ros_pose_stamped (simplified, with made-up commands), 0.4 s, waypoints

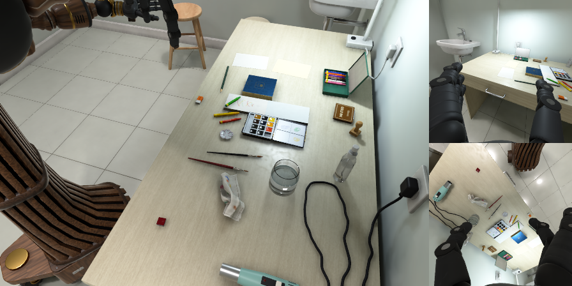R 370 -397 1318, 1 2 -100, 1 100 2, 105, tips 0 -63 145, 23 103 129, 0 60 147, -23 103 129. L 665 258 1051, 83 -55 -8, -55 -84 -1, 126, tips 0 76 145, 23 -74 147, 0 -74 147, -23 -74 147. Camera 127 -940 1599, 38 55 -74, 81 -58 -1
right_pose: {position: {x: 0.3703, y: -0.3973, z: 1.3180}, orientation: {x: 0.006, y: 1.000, z: 0.011, w: 0.003}}
right_gripper: {position: 0.1052}
right_thumb: {thumb_x: 0.0000, thumb_y: -0.0632, thumb_z: 0.1452}
right_index: {index_x: 0.0230, index_y: 0.1027, index_z: 0.1289}
right_middle: {middle_x: 0.0000, middle_y: 0.0598, middle_z: 0.1467}
right_ring: {ring_x: -0.0230, ring_y: 0.1027, ring_z: 0.1289}
left_pose: {position: {x: 0.6652, y: 0.2583, z: 1.0508}, orientation: {x: 0.702, y: -0.214, z: 0.652, w: 0.190}}
left_gripper: {position: 0.1261}
left_thumb: {thumb_x: 0.0000, thumb_y: 0.0758, thumb_z: 0.1449}
left_index: {index_x: 0.0230, index_y: -0.0741, index_z: 0.1465}
left_middle: {middle_x: 0.0000, middle_y: -0.0741, middle_z: 0.1465}
left_ring: {ring_x: -0.0230, ring_y: -0.0741, ring_z: 0.1465}

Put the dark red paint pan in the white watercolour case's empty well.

right_pose: {position: {x: 0.3948, y: -0.3937, z: 1.2673}, orientation: {x: 0.025, y: 0.999, z: 0.033, w: 0.018}}
right_gripper: {position: 0.0783}
right_thumb: {thumb_x: 0.0000, thumb_y: -0.0529, thumb_z: 0.1452}
right_index: {index_x: 0.0230, index_y: 0.1028, index_z: 0.1297}
right_middle: {middle_x: 0.0000, middle_y: 0.0407, middle_z: 0.1425}
right_ring: {ring_x: -0.0230, ring_y: 0.1028, ring_z: 0.1297}
left_pose: {position: {x: 0.6672, y: 0.2568, z: 1.0505}, orientation: {x: 0.702, y: -0.215, z: 0.651, w: 0.191}}
